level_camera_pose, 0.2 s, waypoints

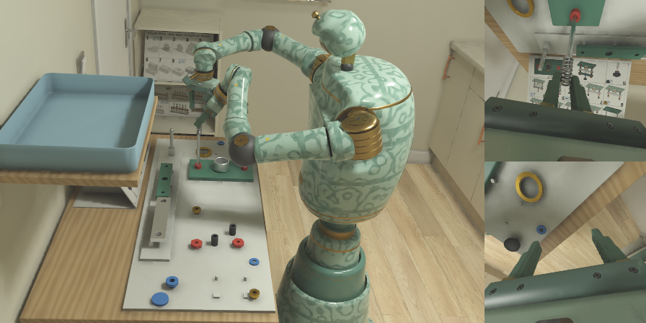R -91 821 1813, 1 100 1, -88 0 47, 84. L -90 763 1577, -56 82 12, -21 0 -98, 18. Base. Camera 964, 3 50 87, 100 -7 0
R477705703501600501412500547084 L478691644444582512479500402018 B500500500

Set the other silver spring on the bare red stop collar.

L478699644444582513479500402008
